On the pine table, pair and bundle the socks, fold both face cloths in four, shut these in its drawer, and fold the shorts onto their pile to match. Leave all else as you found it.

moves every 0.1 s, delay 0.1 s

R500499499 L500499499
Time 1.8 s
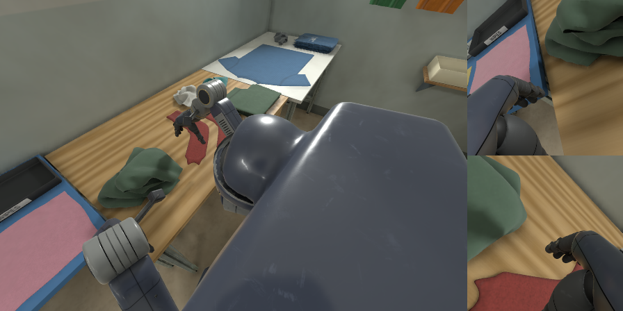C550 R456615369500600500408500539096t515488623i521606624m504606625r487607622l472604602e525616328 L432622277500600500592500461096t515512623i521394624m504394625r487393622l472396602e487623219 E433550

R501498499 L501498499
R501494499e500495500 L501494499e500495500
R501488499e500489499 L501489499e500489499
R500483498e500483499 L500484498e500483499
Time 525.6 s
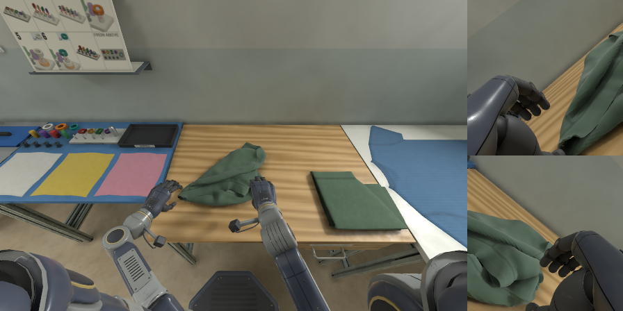C549 R519640326497591542493458590050t515514624i521579625m504580625r488580621l472582610e555627212 L442653330521579558472562426055t515488624i521418625m504418625r487418622l472416609e477627231 E500549

L505510508505495498500
L504509508503499499500
L503507508503500499500
L502506507
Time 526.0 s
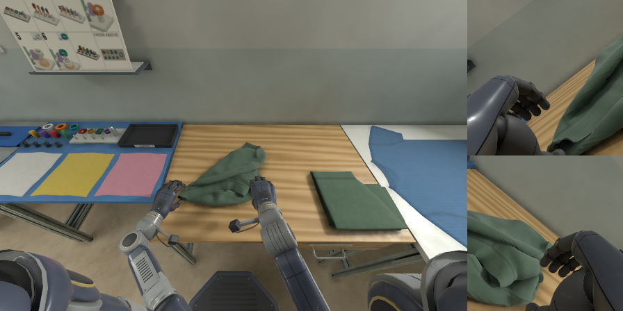C549 R519640326497591542493458590050t515514624i521579625m504580625r488580621l472582610e555627212 L444657334519573565480568429055t515488624i521418625m504418625r487418622l472416609e479625231 E500549

L501504505502500500500
L500502503
L501501501
hold
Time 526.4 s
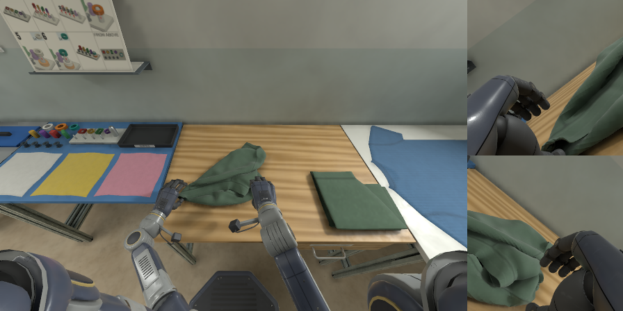C549 R519640326497591542493458590050t515514624i521579625m504580625r488580621l472582610e555627212 L445659337519571568481570431055t515488624i521418625m504418625r487418622l472416609e478626231 E500549

hold
hold
L500499501
L500499504
L500500507
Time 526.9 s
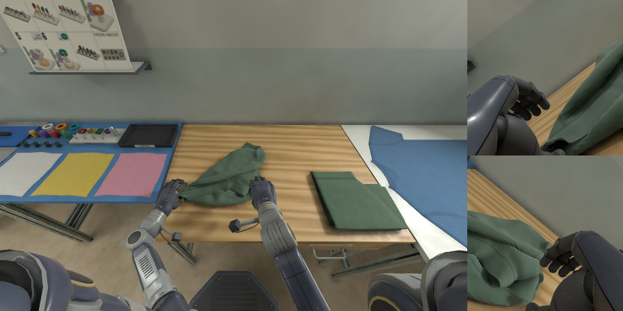C549 R519640326497591542493458590050t515514624i521579625m504580625r488580621l472582610e555627212 L445660338519571568481570432055t515488624i521418625m504418625r487418622l472416609e477626231 E500549

L501500509
L503499509
L503499508
L503499505
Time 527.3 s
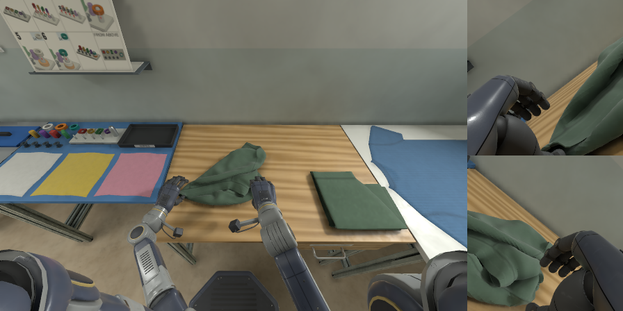C549 R519640326497591542493458590050t515514624i521579625m504580625r488580621l472582610e555627212 L446660342519571568481570431055t515488624i521418625m504418625r487418622l472416609e475628232 E500549

L504499503
L506498501501498500500
L507498499500497500500e514495499
L509498498500496500500e516494499
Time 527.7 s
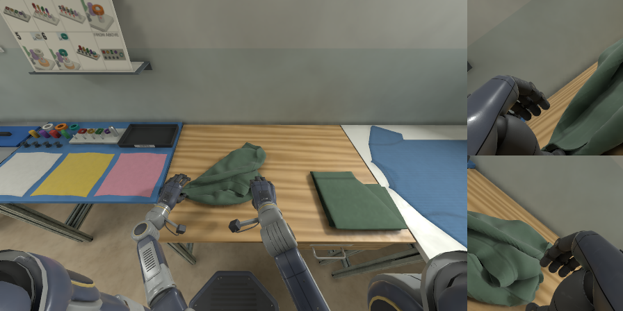C549 R519640326497591542493458590050t515514624i521579625m504580625r488580621l472582610e555627212 L448659344518571568481570432055t515488624i521418625m504418625r487418622l472416609e475628231 E500549

L510498498500496500500
L510498498500497500500
L509498498500497500500
L507498499
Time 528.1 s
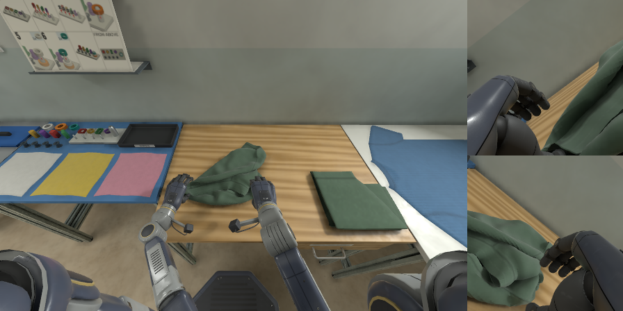C549 R519640326497591542493458590050t515514624i521579625m504580625r488580621l472582610e555627212 L452658343514571569486570430055t515488624i521418625m504418625r487418622l472416609e482624230 E500549

L504499499501499500500
hold
hold
hold
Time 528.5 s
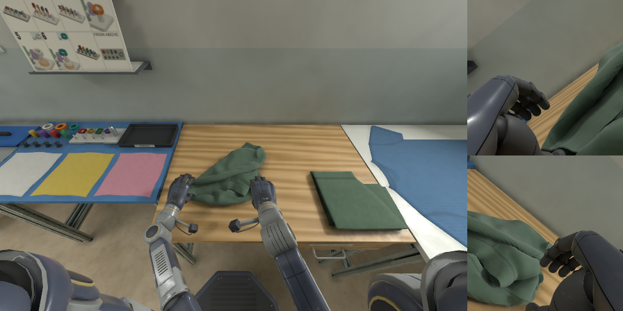C549 R519640326497591542493458590050t515514624i521579625m504580625r488580621l472582610e555627212 L454658343513571569487571430055t515488624i521418625m504418625r487418622l472416609e483623230 E500549

L500500501
L500500504
L500501505
L500501504
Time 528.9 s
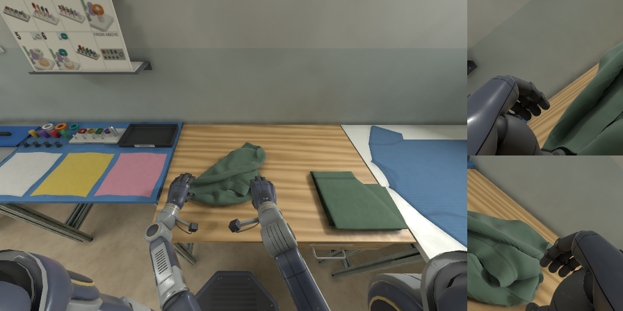C549 R519640326497591542493458590050t515514624i521579625m504580625r488580621l472582610e555627212 L454658345513571569487571431055t515488624i521418625m504418625r487418622l472416609e482624230 E500549

hold
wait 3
Lt500495500i500505500m500505500r500505500l500504500
L500500499
L500501499499500500500i500505500m500505500r500505500l500504500
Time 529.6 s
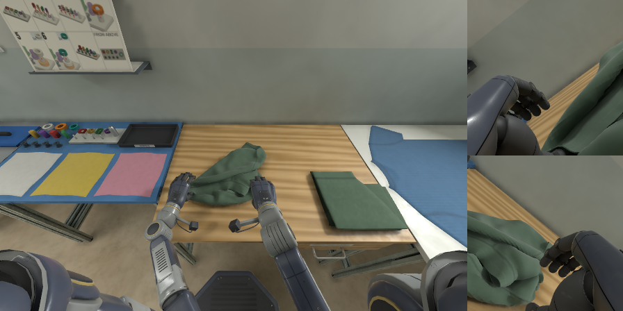C549 R519640326497591542493458590050t515514624i521579625m504580625r488580621l472582610e555627212 L454659345513571569487571431054t515487624i521419625m504419625r487419622l472417609e481624230 E500549

Lt500496500i500505500m500505500r500505500l500504500
L500500498i500505500m500504500r500505500l500504500
Lt500497500i500505500m500504500r500506500l500504500
L500501498499500500500t500497500i500505500m500504500r500506500l500505500
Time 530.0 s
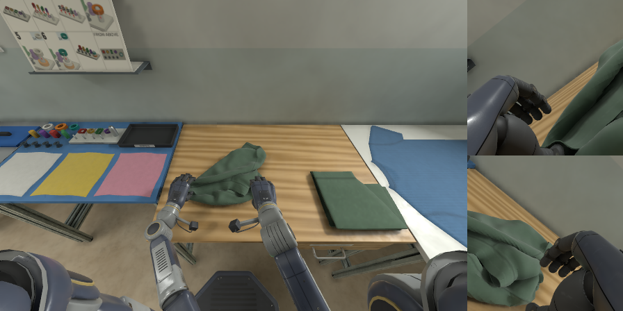C549 R519640326497591542493458590050t515514624i521579625m504580625r488580621l472582610e555627212 L454659345513571569487570430041t515482624i521426625m504426625r487426622l472423609e481624230 E500549

L500501498t500496500i500505500m500504500r500506500l500505500
Li500505500m500504500r500506500l500505500
L500501498t500496500i500505500m500504500r500506500l500505500
L500501498499500500500i500505500m500504500r500506500l500505500
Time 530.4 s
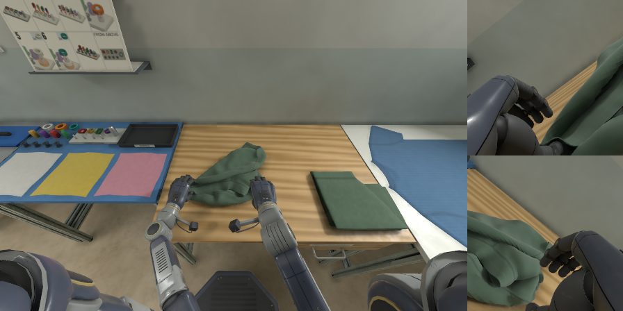C549 R519640326497591542493458590050t515514624i521579625m504580625r488580621l472582610e555627212 L454660345513572568487569429032t516478624i521432625m504431625r487433622l472429609e481624230 E500549

L501501498t499496500i500505500m500504500r500506500l500505500
Li500505500m500504500r500506500l500506500
L500501498499500500500t500496500i500505500m500504500r500506500l501506500
Lt500496500i500505500m500504500r500506500l501506500
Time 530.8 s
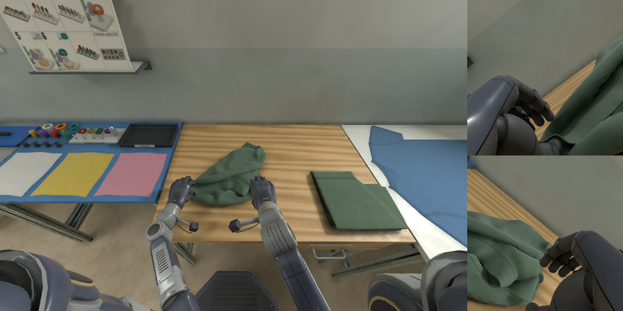C549 R519640326497591542493458590050t515514624i521579625m504580625r488580621l472582610e555627212 L454660344513573567487569428023t515475624i521438625m504436625r487441622l472435609e482624230 E500549

L500500499t500496500i500505500m500505500r500506499l500506500
L500501498500500501500t500496500i500505500m500505500r500506499l500506500
L500501498499500501500t500495500i500506500m500505500r500506500l500506500
Li500506500m500505500r500505500l500506500
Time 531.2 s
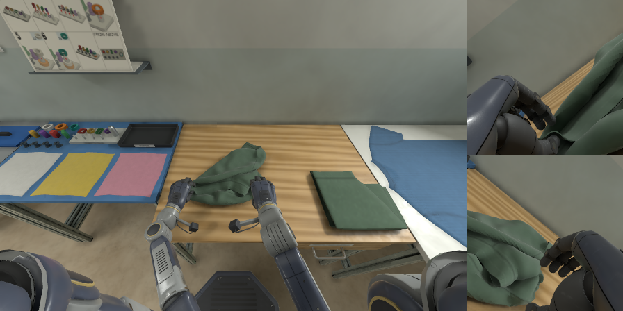C549 R519640326497591542493458590050t515514624i521579625m504580625r488580621l472582610e555627212 L454661344512574566486567428011t515470624i521445626m504442625r487449621l472444610e482624230 E500549

L500500499t500495500i500506499m500505500l500506500
L500501498t500495500i500506498m500505500
Lt500495500i500504499m500505500
Lt500494500m500505500
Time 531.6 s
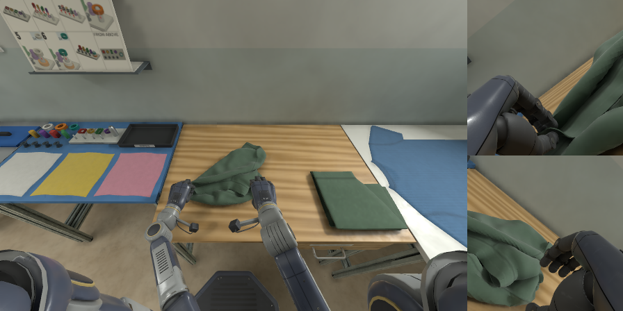C549 R519640326497591542493458590050t515514624i521579625m504580625r488580621l472582610e555627212 L454662343512574566486567427001t515465625i521451625m504448625r487453621l472450610e482624229 E500549

Lt500493500m500505500
hold
Lt502483494i499509496m501505497
Lt503470487i498517493m502510495
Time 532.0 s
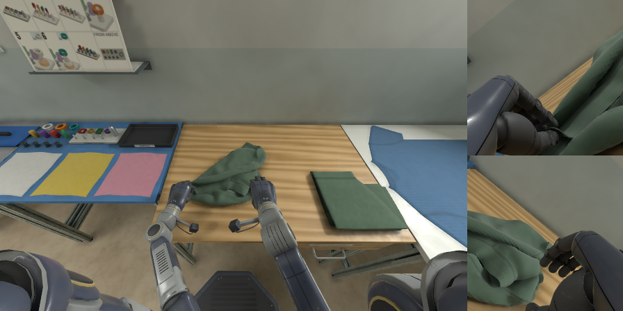C549 R519640326497591542493458590050t515514624i521579625m504580625r488580621l472582610e555627212 L454662343512574566486567427000t515464626i522450626m503451627r487453621l472451610e482624229 E500549

L500499499t505461479i497522489m502513492
L500495499t505462480m501513493
L500490499
L500484499500499500500t505463481i498522489
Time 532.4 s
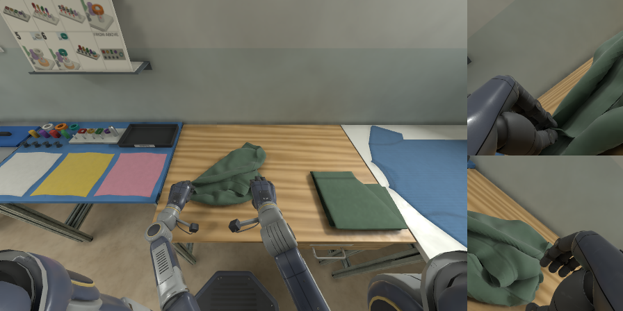C549 R519640326497591542493458590050t515514624i521579625m504580625r488580621l472582610e555627212 L454660343512574566486567427000t515462625i521450626m503452626r487453621l472451610e482624229 E500549

L500478498500498500500e508494498
L500476498500498500500e509494498
L500478498500498500500m502510494e506496498
L500483498e504497498
